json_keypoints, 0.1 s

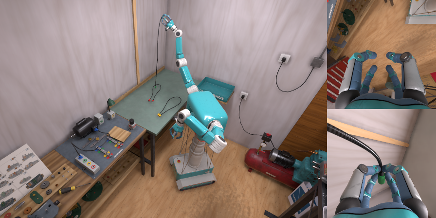R 273 -712 1722, 65 -48 59, -70 -7 71, 14, tips 0 -10 121, 10 0 122, 0 17 124, -18 0 123. L 403 292 1154, 24 1 -97, -68 -71 -18, 34, tips 0 23 123, 24 0 123, 0 -24 123, -24 0 123. Base. Camera 745 1172 2226, -20 -73 -65, -97 24 4
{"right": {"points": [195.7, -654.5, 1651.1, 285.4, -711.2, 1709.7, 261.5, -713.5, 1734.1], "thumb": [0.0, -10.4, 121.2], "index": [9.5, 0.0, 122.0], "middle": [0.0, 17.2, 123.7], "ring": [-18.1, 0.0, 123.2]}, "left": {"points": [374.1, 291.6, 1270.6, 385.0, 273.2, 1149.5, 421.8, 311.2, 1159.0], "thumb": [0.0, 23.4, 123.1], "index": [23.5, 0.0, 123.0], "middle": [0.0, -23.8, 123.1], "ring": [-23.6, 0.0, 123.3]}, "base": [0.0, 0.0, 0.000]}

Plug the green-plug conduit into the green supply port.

{"right": {"points": [195.7, -654.4, 1651.3, 280.4, -711.7, 1714.9, 266.4, -713.1, 1729.3], "thumb": [0.0, 10.2, 107.3], "index": [-18.3, 0.0, 98.9], "middle": [0.0, -20.2, 96.9], "ring": [17.8, 0.0, 97.5]}, "left": {"points": [373.9, 291.7, 1270.7, 384.8, 273.4, 1149.6, 421.5, 311.2, 1159.0], "thumb": [0.0, 22.7, 123.1], "index": [23.0, 0.0, 123.1], "middle": [0.0, -23.2, 123.1], "ring": [-23.2, 0.0, 123.5]}}
